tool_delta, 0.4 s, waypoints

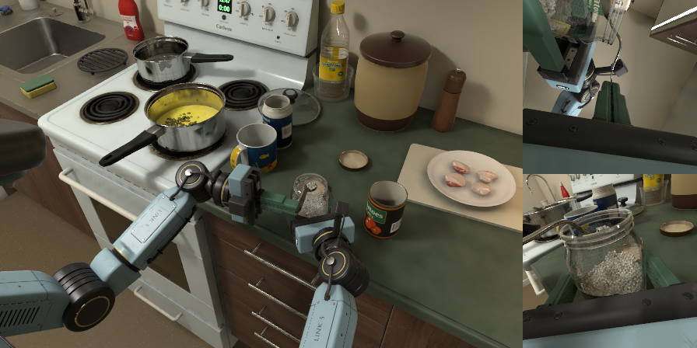R 70 659 628, -21 15 97, 98 0 22, 85. L 32 578 540, 92 -1 -39, 2 -100 9, 1. Camera 700, -3 67 74, 100 5 0

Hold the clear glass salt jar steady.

R500500500500500500484 L498503500501500504499
